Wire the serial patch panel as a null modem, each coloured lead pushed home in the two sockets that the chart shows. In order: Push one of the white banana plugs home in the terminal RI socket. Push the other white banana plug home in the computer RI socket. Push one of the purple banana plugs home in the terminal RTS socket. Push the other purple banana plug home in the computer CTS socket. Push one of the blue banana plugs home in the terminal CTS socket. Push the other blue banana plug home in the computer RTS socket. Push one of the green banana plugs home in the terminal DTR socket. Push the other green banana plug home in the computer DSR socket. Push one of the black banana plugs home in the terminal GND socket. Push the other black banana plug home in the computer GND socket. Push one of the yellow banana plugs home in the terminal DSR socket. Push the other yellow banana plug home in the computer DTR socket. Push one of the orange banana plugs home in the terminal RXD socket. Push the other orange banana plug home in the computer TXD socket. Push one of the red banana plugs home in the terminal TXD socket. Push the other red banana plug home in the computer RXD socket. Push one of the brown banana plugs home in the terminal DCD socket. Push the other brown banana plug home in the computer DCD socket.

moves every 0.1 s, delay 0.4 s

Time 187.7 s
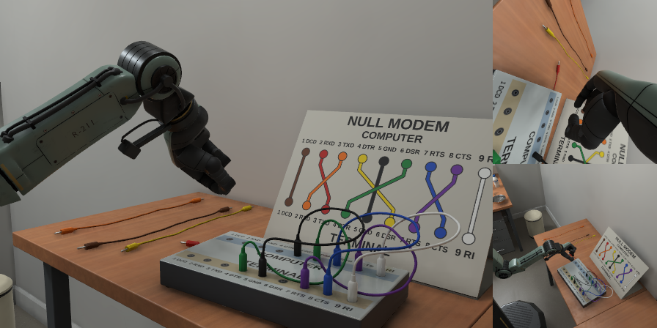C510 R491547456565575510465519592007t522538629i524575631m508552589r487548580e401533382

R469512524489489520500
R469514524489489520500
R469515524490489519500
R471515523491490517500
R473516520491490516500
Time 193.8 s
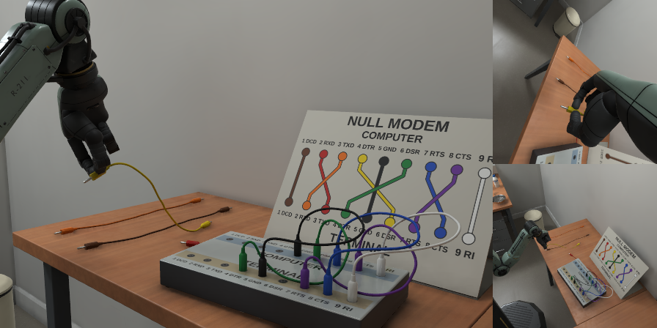C510 R440537453546589491464528589000t522545628i527567631m508554576r487551567e391535383

R518478498500514485500
R526480499504512484500
R533485502509510481500
R539488508510510479500
R542490513508512478500
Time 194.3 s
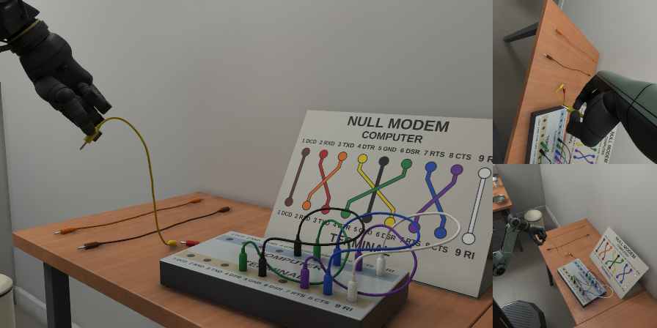C510 R442520444567569475500534594000t523544628i525566630m508554576r487551567e386535383

R545490516506513478500
R547490517505513479500
R549490508504512482500
R553491493503508486500
R555491479502504492500
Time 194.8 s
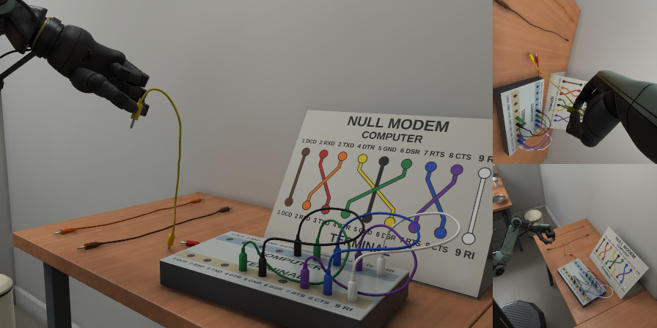C510 R462511446581548465532515594000t523544628i525566630m508554576r487551567e385535382

R553491469501501496500
R550497465
R547505464
R537520465
R521539469t505517490i503486492
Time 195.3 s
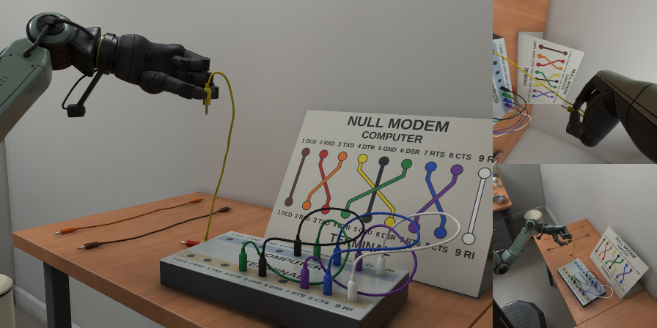C510 R490504445583527451552497586000t523544628i525567630m508554576r487551567e391534386

R508553473
R501558475
R500559477
R501559478
R503558482
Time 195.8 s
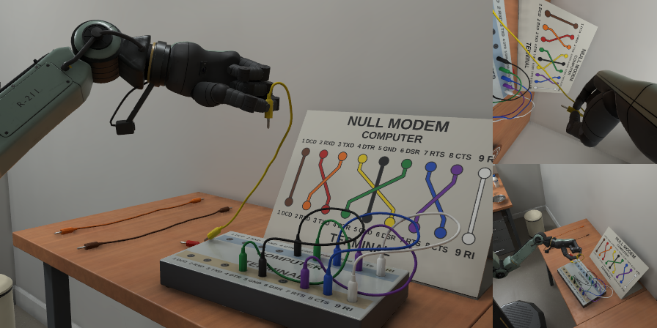C510 R511511426583526451551497586000t523544628i525567630m508554576r487551567e392535379

R506556490
R507547497
R507533503
R505519504t502517490i504483490
R502508502
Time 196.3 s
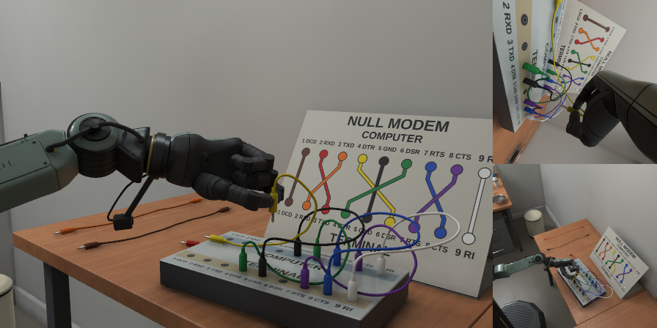C510 R512543413583526451551496586000t523544628i525567630m508554576r487551567e379536368

Rt501514493i502487493m500501499
Rt501509495i502491495r500501499
Rt501508496i502492496
hold
Rr500500501
